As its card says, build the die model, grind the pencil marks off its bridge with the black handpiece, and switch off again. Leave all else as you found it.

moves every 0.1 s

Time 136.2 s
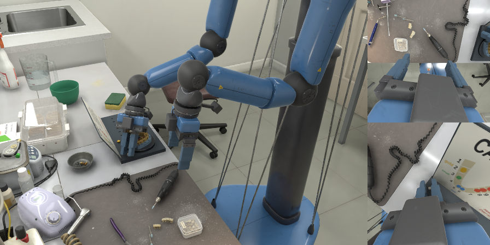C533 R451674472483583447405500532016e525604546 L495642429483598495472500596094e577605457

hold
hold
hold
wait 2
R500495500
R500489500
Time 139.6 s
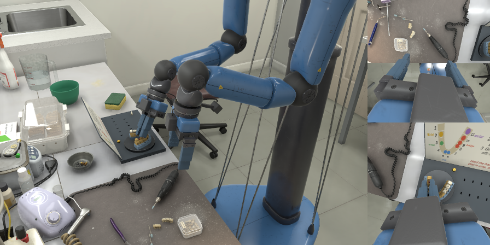C533 R461664486463583458425500566008e545606560 L495642429483598495472500596094e577605457

hold
hold
R501502501
R501504501
R501506501
R502508502
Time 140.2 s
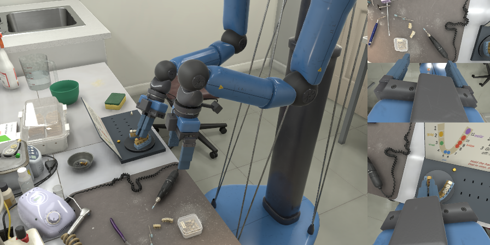C533 R461664486462582458425499566008e546606560 L495642429483598495472500596094e577605457

R502508502
R502508502
R502508502501500498500
hold
hold
R501504501
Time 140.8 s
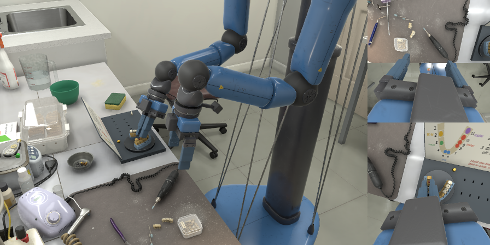C533 R461664486462582457425500566008e546606560 L495642429483598495472500596094e577605457

R501501500501500499510
R500500500501500499505
hold
hold
hold
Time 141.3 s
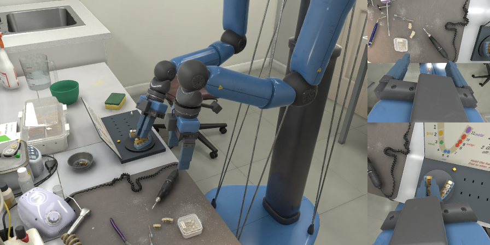C533 R461665486463583458425500566013e545606560 L495642429483598495472500596094e577605457

hold
hold
R500496500
R499492500
R494489501499497501500
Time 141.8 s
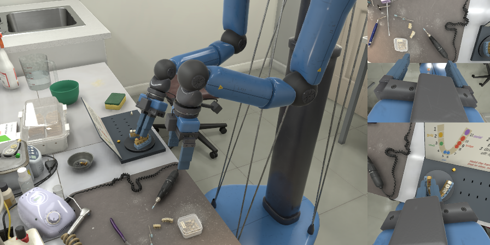C533 R461663486463583458425500566013e546606560 L495642429483598495472500596094e577605457

R487489503497493502503
R476493505494488504500
R467497507492483505500
R464503508492481505500
R465508508492482504500
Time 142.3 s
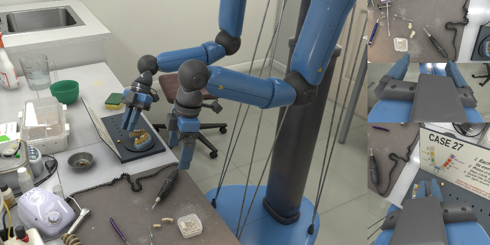C533 R449660489469576443412500548016e538606556 L495642429483598495472500596094e577605457

R475513506493488503500
R485516504496493502500
R495514502499496501500
R499508500500499501500
hold
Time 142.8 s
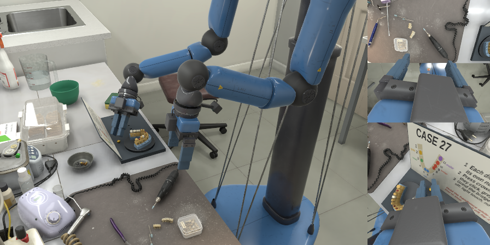C533 R439667491477570432405501532016e527605553 L494642429483598495472500596094e577605457

hold
hold
hold
R500503500
R500505500500501500500
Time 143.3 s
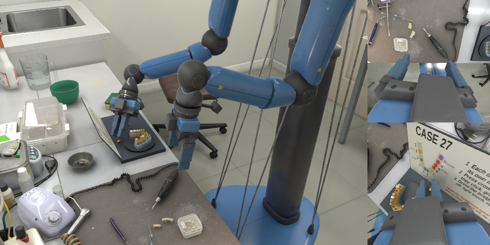C533 R439668491477570432406500533016e527605553 L495642429483598495472500596094e577605457

R500507500500502500500
R500508500
R500508500
R500507500
R500505501
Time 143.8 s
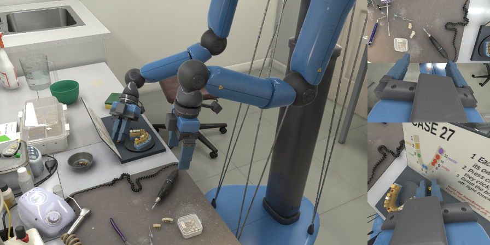C533 R439672491475570433406500534016e526605553 L495642429483598495472500596094e577605457

R500503501
R500501500
hold
R501500500500500500484
hold
hold
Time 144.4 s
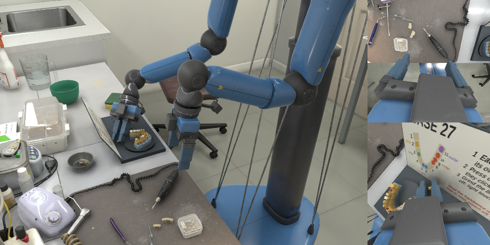C533 R439673491475570433406500534015e526605553 L495642429483598495472500596094e577605457

hold
hold
hold
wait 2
R500494500
R500488500
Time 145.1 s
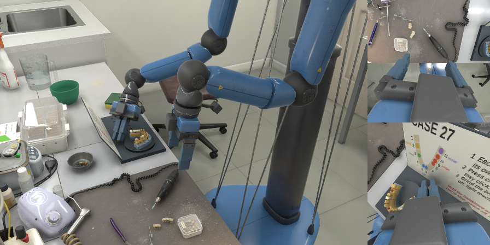C533 R439671491475570433406500534009e526605553 L495642429483598495472500596094e577605457

R500483500
R501479500500501500500
R506478498500504500500
R512481495500509500500
R521486491500515500500
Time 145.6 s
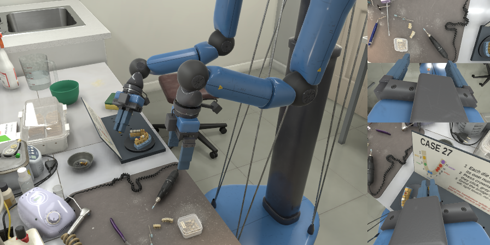C533 R443661490469570436410500544009e534606555 L494642429483598495472500596094e577605457

R528491489500520500500
R530496488500522501500
R528499489499521501500
R521501492498516500500
R513503495499510500500
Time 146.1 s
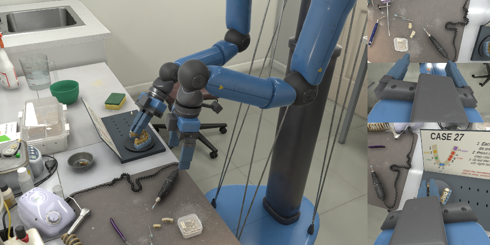C533 R457660485449569449429500571009e549606563 L495642429483598495472500596094e577605457

R506504498500505500500
R502503499
hold
hold
hold
R500501500
